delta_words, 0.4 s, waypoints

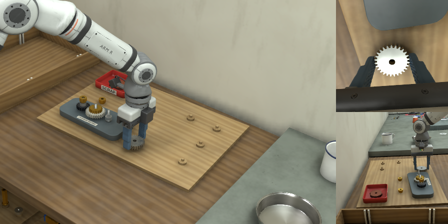R -13 911 1258, -1 100 0, 58 0 81, 57. Base. Camera 948, 5 54 84, 100 -9 0

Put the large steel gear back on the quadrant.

R left 39 up 51 away 41 tipaway 0 close 11 B500500500
